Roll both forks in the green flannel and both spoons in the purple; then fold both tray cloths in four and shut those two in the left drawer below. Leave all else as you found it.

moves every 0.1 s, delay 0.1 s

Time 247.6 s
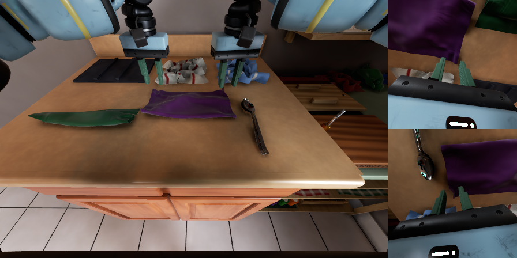C548 R525552343500600500401500490030e578508289 L467555351500600500400500502033e421514291 E500549

R498510520501509500500 L500505503
R499507515500506500500 L500504503
R500504508500503500500
R500501503
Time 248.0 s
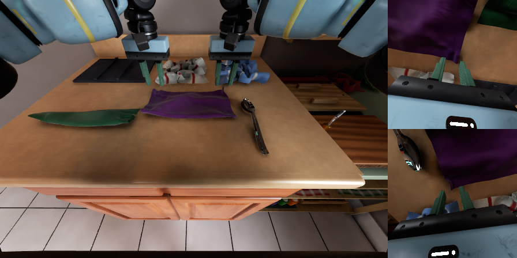C548 R525556351500600500400500502033e573511291 L467558352500600500400500502033e421515292 E500549

hold
hold
R500502499 L500502500
R500504498 L501504500
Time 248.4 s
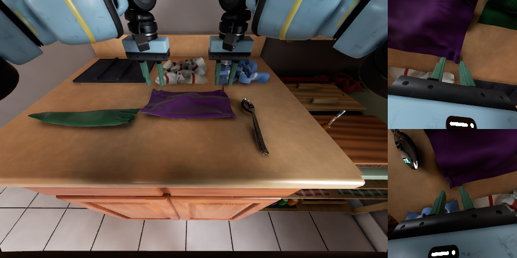C548 R525556351500600500400500502033e573512292 L467558352500600500400500502033e421515292 E500549

R500507497 L501507500
R500508496500500500497 L501508500
R500509496 L501509499
R500508496 L502509499
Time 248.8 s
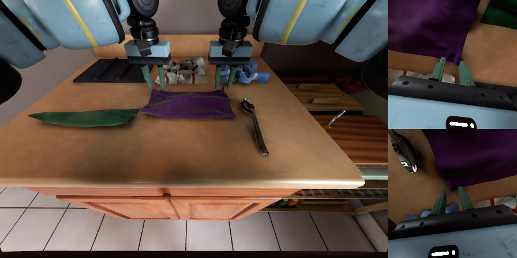C548 R525560350500600500400500502030e575513292 L468561352500600500400500502033e421516292 E500549

R500507497 L501507500
R500505498 L501505500
hold
L500501500
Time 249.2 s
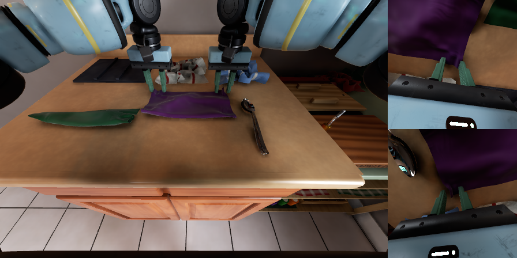C548 R525562349500600500400500502030e576514292 L468563352500600500400500502033e421518293 E500549

R500500500
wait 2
R500501500 L500501500
R500503500 L500503500
R500504500 L500504500
R500504500 L500503500
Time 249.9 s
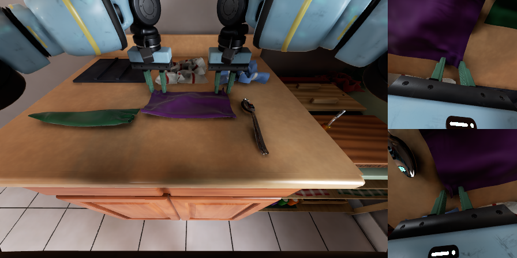C548 R525563349500600500400500502030e577514292 L468564352500600500400500502033e420518293 E500549

R500503500 L500503500
R500503500 L500503500
hold
hold
L500503500500500499500
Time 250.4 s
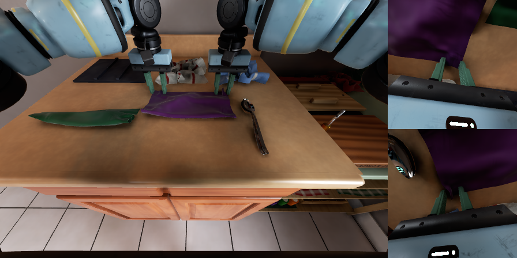C548 R525563349500600501400500502030e577515292 L468565352501600500400501502033e420518293 E500549

hold
L500503500500500499500
L501504500
hold
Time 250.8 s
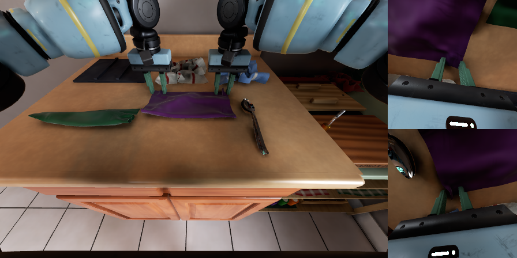C548 R525563349500600501400500502030e577515292 L468565352502600501400502502033e419519293 E500549

hold
R500503500500499500496 L500504500499500500494
hold
R500504500
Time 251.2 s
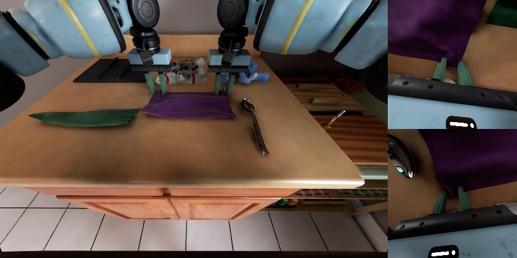C548 R524563349500600501400500501026e577515292 L468565352502600500400502502027e419519293 E500549

hold
R501504500499500500495 L501504500500500500496
R500504500
R501504500499500499496 L501504501499500500494
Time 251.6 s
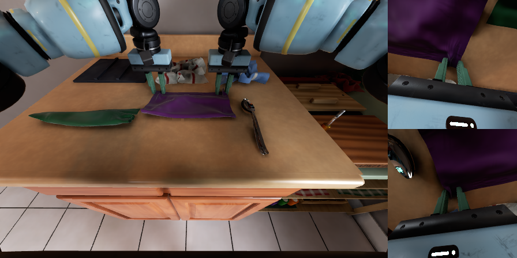C548 R524563349499600501400499501021e577515292 L468565352502600501400502502024e419519293 E500549

L501504501
R501504500500500499494 L501504500500500501495
R501504500500500499495 L501504500
R501504501500500499497 L501504501500500500496
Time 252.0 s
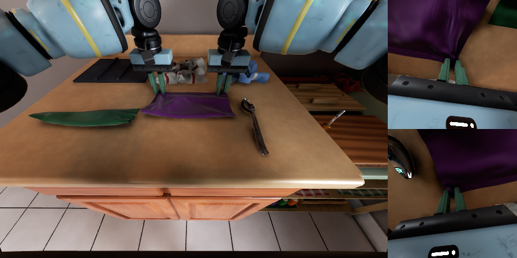C548 R524563349499600501400499501013e577515292 L469565352502600501400502502014e420519293 E500549

hold
R501504500499500499493 L500504501499499500497
R501504500
R500504501499500500495 L501505500
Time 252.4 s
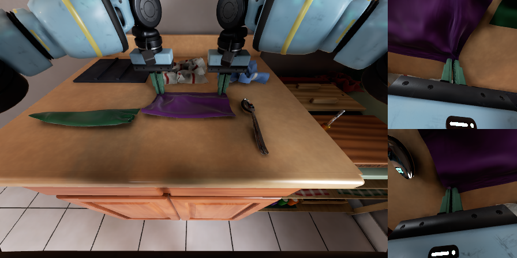C548 R524563349500600501400500501003e577515292 L470565352503600500400503501006e420519293 E500549

L501504500500500501500
L502504500
R500504501500500499500
hold
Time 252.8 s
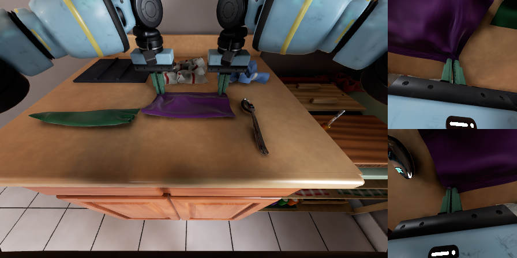C548 R524563349500600500400500501002e577515292 L470565352502600501400502501005e421519293 E500549

L501505501
hold
hold
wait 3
R500497499501500500500 L501497498501500500500
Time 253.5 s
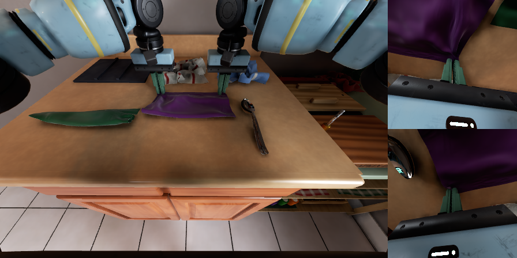C548 R524563349500600501400500501002e577515292 L470565352502600501400502501005e421519293 E500549

R500489497503500500500 L501489496503500501500
R499477495506500500500 L500479494505500501495
R499469493508501500500 L499471492508500501500
R500465491509501500500 L499467491510501501500
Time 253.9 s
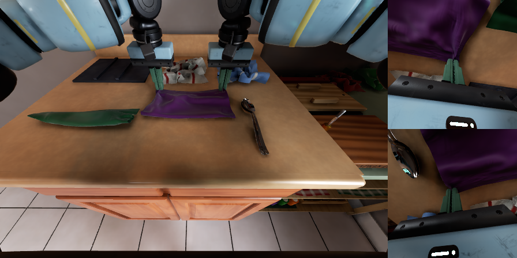C548 R524555347500600509400500502002e580510290 L470557349501600508400501501002e418514291 E500549

R500464490510500500500e511476487 L499465490511501501500e487478489
R500463490512500500500 L499464489511500500500e486478487
R499462488512500499500e512482488 L499463488512500500500e487479485
R499462488512500499500e511489490 L499463488513500500500
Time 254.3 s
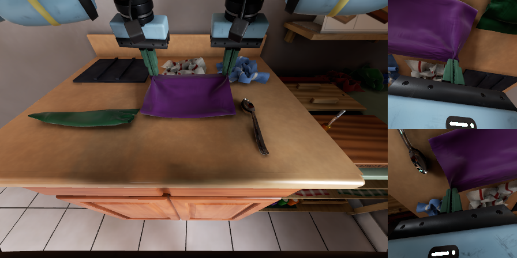C548 R524539342500597526400500502002e585500284 L470541345500597525400500502002e412505286 E500549

R500463489512500500500e510492492 L499463489513500500500
R500462490513500500500e510493492 L500463489512500500500
R500462490513500499500 L500462490512500500500
R500461493513500499500 L500462493513500500500e495491492
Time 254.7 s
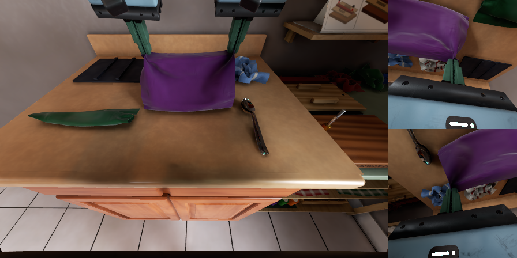C548 R523522337501590544400500502002e589496280 L470524340500590543400499502002e408497279 E500549

R500461497512500500500e500491494 L500461496512500499500e497494495
R500461501511500500500e498494497 L500461501511500499500
R500461505511500500500 L501460505512500500500e504491496
R500460508512500499500e493493497 L502461508512500500500e507495500
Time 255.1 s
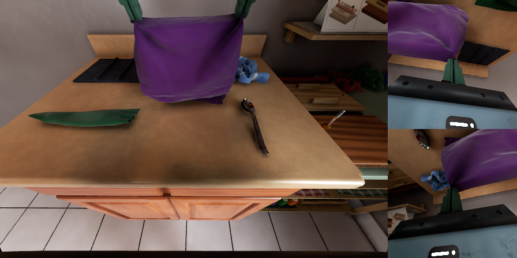C548 R523505337501581559400500502002e588492277 L470507340501581559400500502002e408494277 E500549

R500463511512500499500e493496499 L501464510511500500500
R500471516511500500500e493497500 L501470516511500500500
R500477520510500500500e493500502 L501476520510500500500e508500503
R501486526508500500500e492506507 L501485525508501499500e509508509
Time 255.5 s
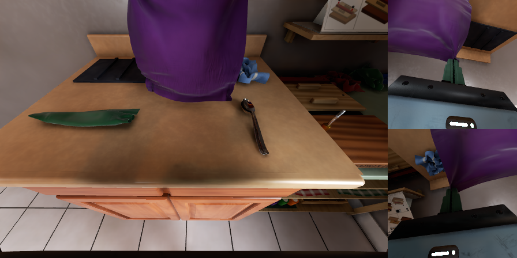C548 R524491344502571571400500502002e585491278 L470493347501571571400500501002e411492278 E500549

R500493529507500500500e492507508 L501493528507501499500
R500498526505500500500 L501498526505500500500
R500499519503500500500 L501499519503500500500e507507507
R500500509 L501500510502500500500
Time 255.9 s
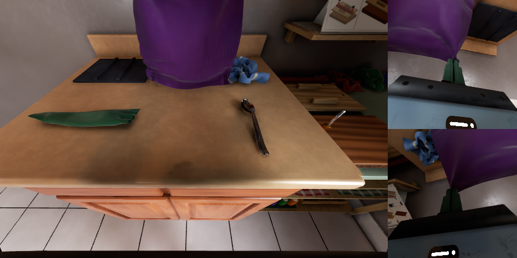C548 R524490354501565576400500502002e581493280 L470491357501565576400500502002e415495281 E500549

R500500503501500500500
R500500500
hold
hold
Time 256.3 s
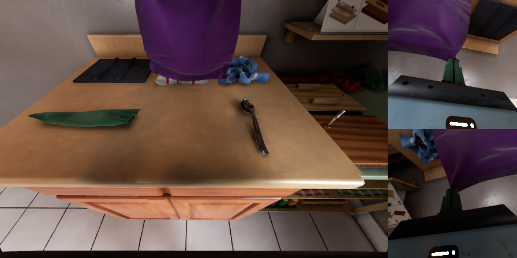C548 R524490355501565576400500502002e581493281 L470491358501565576400500502002e415496281 E500549

hold
hold
hold
hold
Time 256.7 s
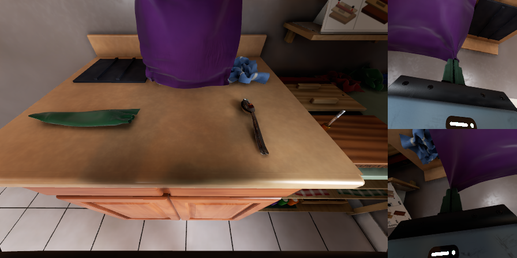C548 R524490355501565576400500502002e581493281 L470491358501565576400500502002e415496281 E500549

hold
hold
hold
hold
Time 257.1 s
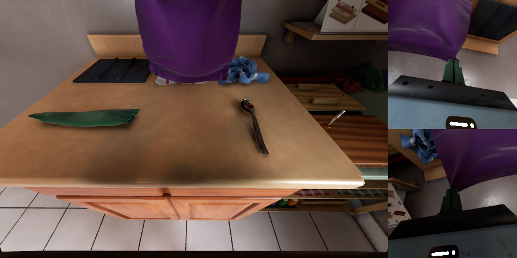C548 R524490355501565576400500502002e581493281 L470491358501565576400500502002e415496281 E500549

hold
hold
hold
hold
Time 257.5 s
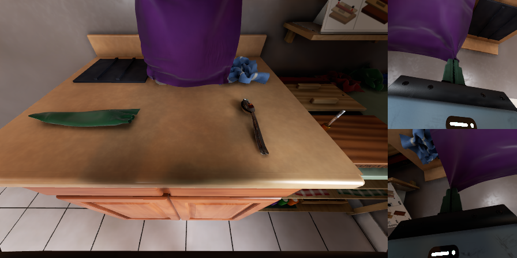C548 R524490355501565576400500502002e581493281 L470491358501565576400500502002e415496281 E500549

hold
hold
hold
hold
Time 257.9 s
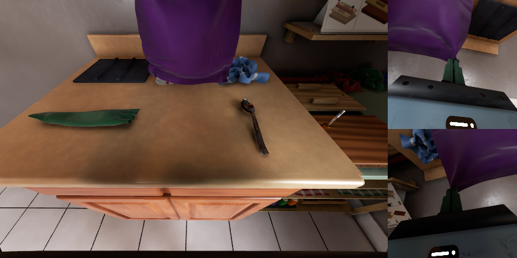C548 R524490355501565576400500502002e581493281 L470491358501565576400500502002e415496281 E500549

hold
hold
hold
hold
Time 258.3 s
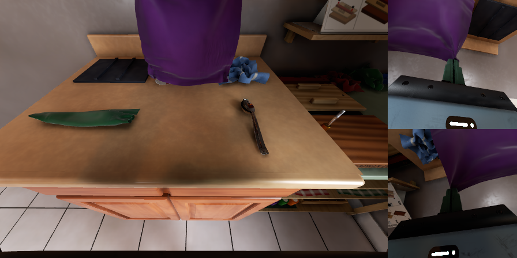C548 R524490355501565576400500502002e581493281 L470491358501565576400500502002e415496281 E500549

hold
hold
hold
hold
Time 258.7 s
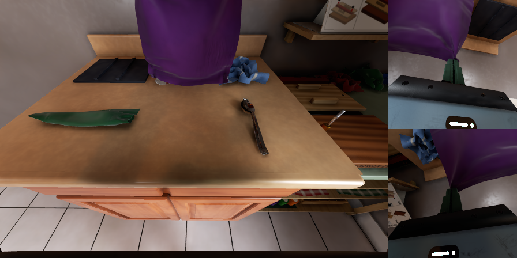C548 R524490355501565576400500502002e581493281 L470491358501565576400500502002e415496281 E500549

hold
hold
hold
hold
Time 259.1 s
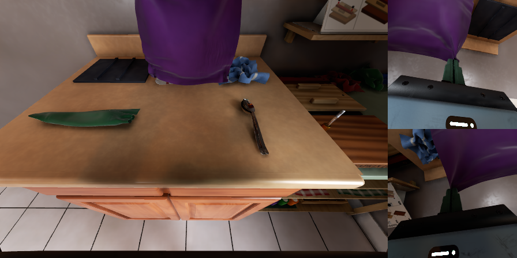C548 R524490355501565576400500502002e581493281 L470491358501565576400500502002e415496281 E500549

hold
hold
hold
hold
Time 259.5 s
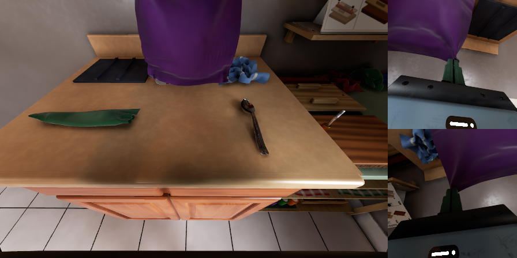C548 R524490355501565576400500502002e581493281 L470491358501565576400500502002e415496281 E500549

hold
hold
hold
hold
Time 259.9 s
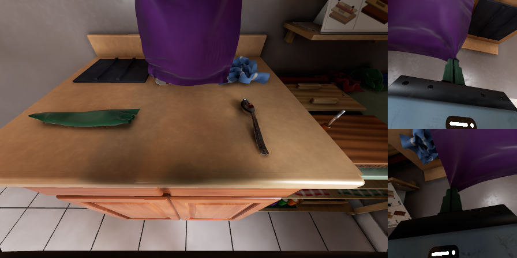C548 R524490355501565576400500502002e581493281 L470491358501565576400500502002e415496281 E500549

hold
R500504502 L500505502
R500509503500499499500 L500510503
R501515501 L499515501
R500518496 L499517497
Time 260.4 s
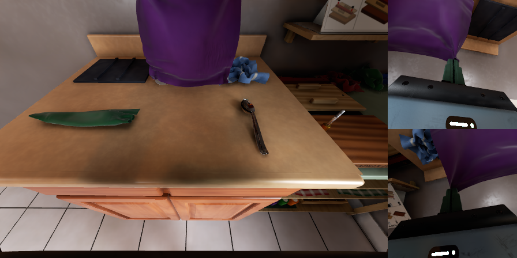C548 R524492356501565576400500502002e583495281 L470494358501565576400500502002e414498282 E500549

R500519490498500500500 L499519490499500499500
R500520485497500500500 L500521485497500500500
R500521481496500500500 L499521482496500500500
R501522479496500500500 L500521480496500500500
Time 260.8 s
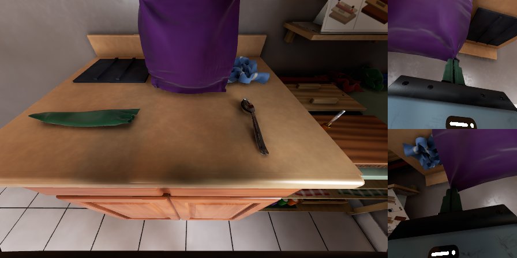C548 R524501351501567575400501501002e588499282 L470503354501566575400500502002e409502283 E500549

R500522479496500500500e511504498 L499522479496500500500
R500522479495500500500 L499522478495499500500
R500521478495500500500 L499521478495499500500e491503497
R501521478495500500500 L500521478495500500500
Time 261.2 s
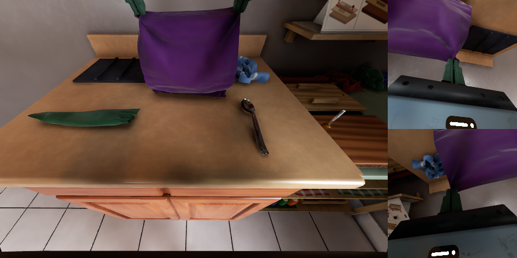C548 R524510342501571570400500501002e592501282 L470512344501571570400500501002e404504282 E500549

R501521477495500500500 L500521478495500500500
R500521478495500500500 L500521478495500500500
R500521478495500500500 L499522479495500501500
R500521478495500500500 L499522479495500501500
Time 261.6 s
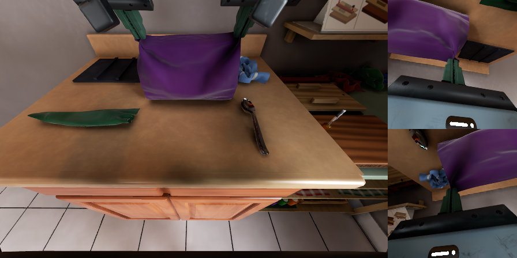C548 R524519332501576565400500501002e595504282 L470521334501576565400500501002e401507282 E500549

R501521478495500500500e506504499 L499521478495500500500
R501521478495500500500e505503499 L499521478495500500500
R500521478495500500500 L499521478495500500500
R501521478494500500500 L500521478495500500500
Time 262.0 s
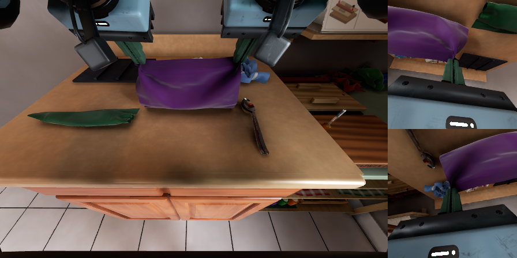C548 R524528322501580560400500501002e598506282 L470530325501580560400500502002e398510282 E500549

R501521477494500500500 L500522478494500501500
R501521477493500500500 L499521478493499501500e498503500
R501521477493500500500 L499521478493499500500
R501521477493500499500 L499520477493500500500
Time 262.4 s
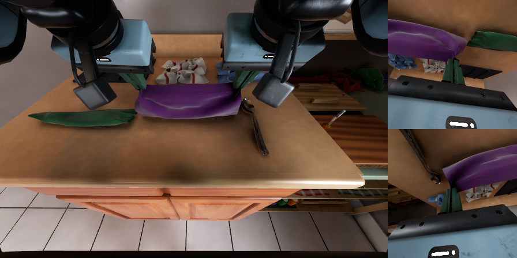C548 R524537312500585553400500501002e599509282 L471539315501585553400500501002e397512282 E500549

R501521477493500499500 L499521477493500501500
R501521477493500500500 L499521478494500501500
R501520477493500500500e502503500 L499521477494500501500
R501520477493500499500e501503501 L499521477493500500500
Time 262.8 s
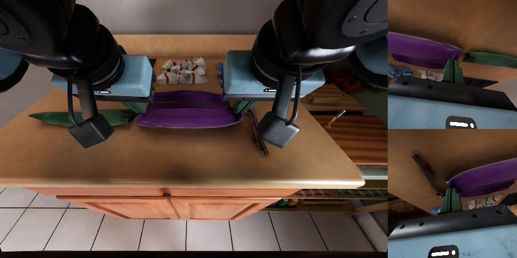C548 R524546302500590544400499501002e600512283 L471548305501590544400500502002e396516282 E500549

R501519476494500499500 L499520477493500500500
R501519476494500500500 L499519478494500501500
R501518478494500500500 L499518478494499501500e500495498
R501516480494500499500 L499516480495499501500e498490496
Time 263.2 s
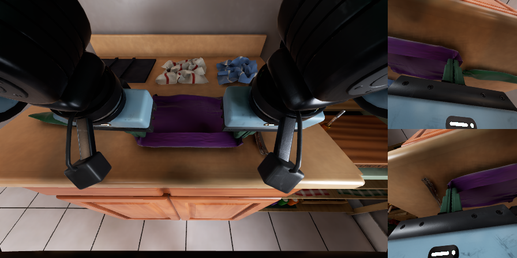C548 R525555292500593536400499501002e600515284 L471557295501593536400501502002e396517283 E500549

R501512483496500499500 L498512484496500501500e499494497
R501509487 L498509488
R501505493499500499500 L499505494
R501501498499500499500
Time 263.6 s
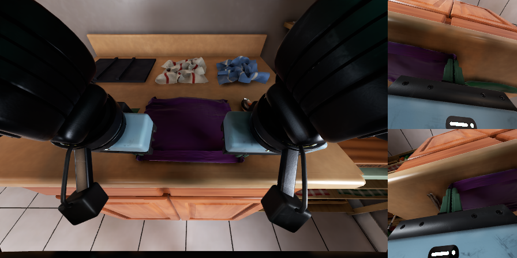C548 R525559285500595532400500501002e599516285 L471561288501595531400500502002e396515282 E500549

L499500500
hold
hold
R499499501502500500500 L500500501501500501500
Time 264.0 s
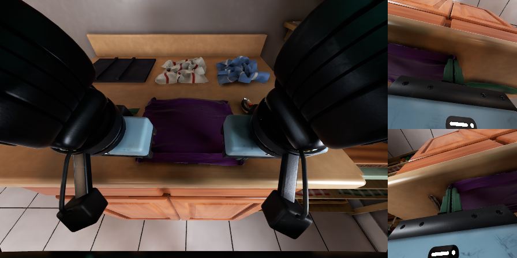C548 R525559285500595531400500501002e599516285 L471561288501595531400500502002e396515282 E500549

R497498501504500499500 L502499501503500501500
R496498501505500499500 L503498501504500500500
R496498501505501500500 L504498501505500500500
hold
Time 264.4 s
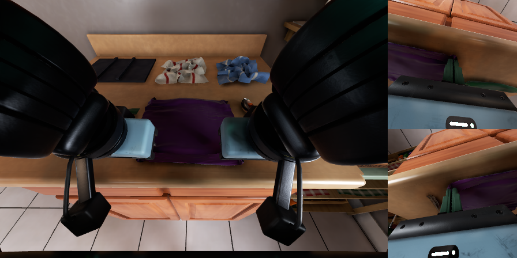C548 R523559285501593537400500502002e597514285 L472561288500593536400500501002e398514283 E500549

hold
R499500500 L500499500
hold
hold
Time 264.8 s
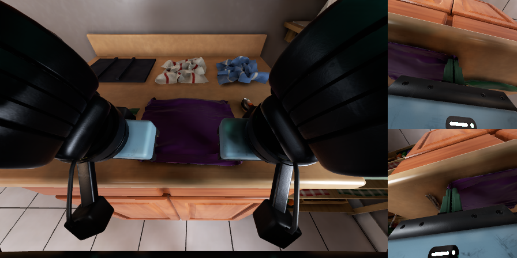C548 R523559285501593537400500502002e597514286 L473560288500593537400500501002e398514283 E500549

R500500500500500500514 L500500500500500500514
hold
hold
hold
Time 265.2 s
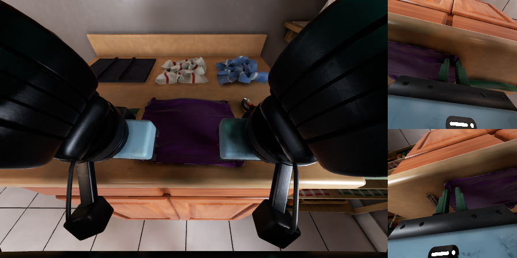C548 R523559285501593537400500502016e597514286 L473560288500593537400500501016e398514283 E500549

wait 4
R501497500498500500500 L500497500498500500500
R502494500495499500503 L499494500495500500503
R504490501490499500500 L497490499491500500500
R505488502487500500504 L495488499487500500500
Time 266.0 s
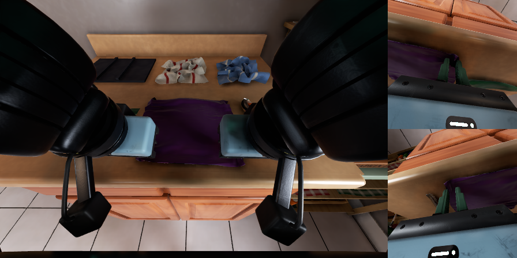C548 R523557285501595532400500501019e598514285 L472559288500595532400500502019e397514282 E500549

R508487507488500500500 L492487502487500500500
R510487511489500500505 L489486504489500500506
R513488514490500500500e512496492 L486485506491500501500
R514489517492500500505e513490489 L484485508492500501500
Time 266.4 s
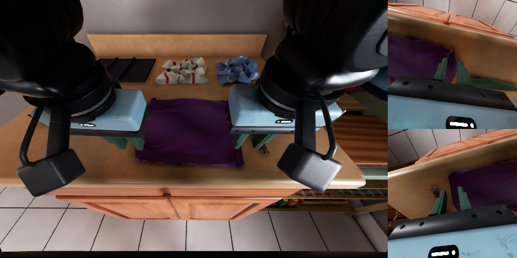C548 R527551289501599515400500501028e603515283 L468553289501599515400500502025e393514280 E500549

R515492521494501500500e510495492 L480487511493500500500
R515496523495502500503 L478489513494500500504
R516499524496502500500 L476490514495500501500e484494486
R516502524497502500503 L475491515496500501500e486491485
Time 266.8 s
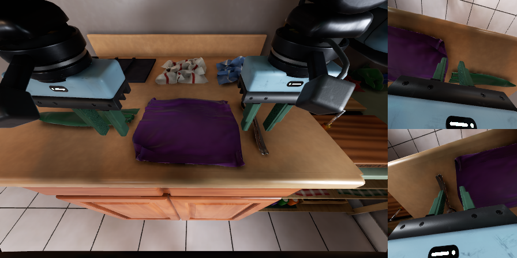C548 R534549298500600505400500503036e607515280 L459547294500600505400500502029e387514276 E500549

R515504523497502500500e506503497 L476491515497499500500
R514504522497502500500e505496495 L477493514498499500500
R511502519498502500500e504496496 L481494511498500500500
R508502513 L487496508
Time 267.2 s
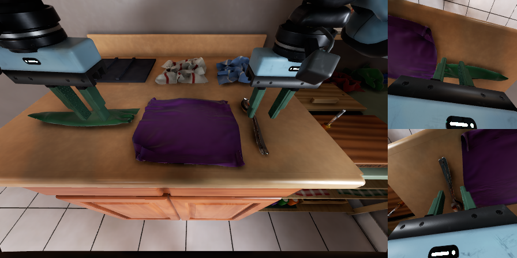C548 R540550308500600500400500506039e609515279 L449544300500600501400500502029e382515272 E500549

R504502507 L493498505
hold
L500500500
hold
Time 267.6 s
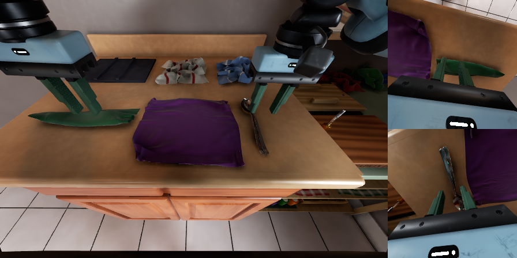C548 R542551310500600500400500506039e609516279 L446543302500600500400500502029e382515271 E500549

hold
hold
R500499500
hold
hold
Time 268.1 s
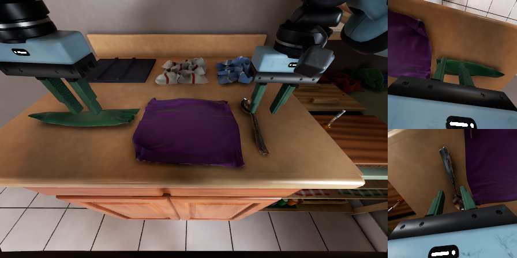C548 R542550310500600500400500506039e609516279 L446543302500600500400500502029e382515271 E500549

hold
R499504500
R499508500500500500497
R499512501
R499515501
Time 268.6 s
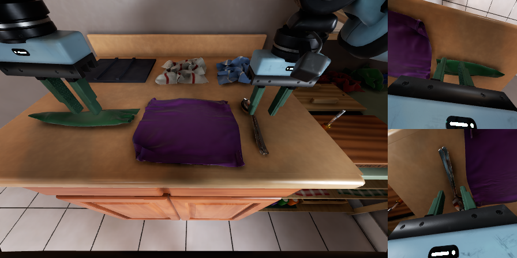C548 R541553311500600500400500506039e609517279 L446543302500600500400500502029e382515271 E500549

R499516501499499500500
R499514500
R500512500
R500510500
